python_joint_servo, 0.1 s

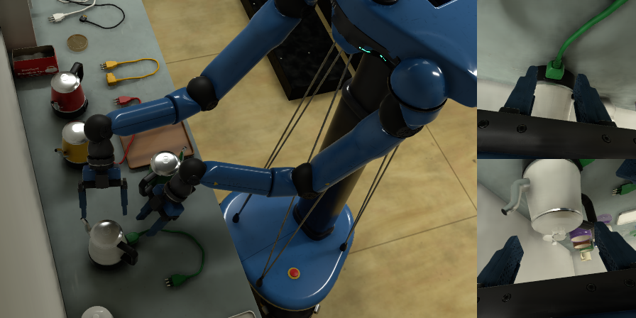R joints 0 41 64 37 -86 -61, 725 -85 169, 28 59 -75, -90 43 0, 94. L joints -32 20 81 -20 -68 33, 622 -42 61, 62 -1 -79, 2 100 0, 48. Torso joints 726. Base. Camera 1030 678 1708, -38 -39 -84, -82 55 12
right.servo_j([0.002, 0.717, 1.116, 0.637, -1.493, -1.065])
right.gripper.move(0.094)
left.servo_j([-0.562, 0.352, 1.412, -0.352, -1.195, 0.576])
left.gripper.move(0.048)
torso.move(0.726)
base.move(0.000, 0.000, 0.000)

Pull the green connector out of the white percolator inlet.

right.servo_j([-0.033, 0.742, 1.023, 0.630, -1.418, -1.078])
left.servo_j([-0.545, 0.390, 1.310, -0.351, -1.129, 0.582])
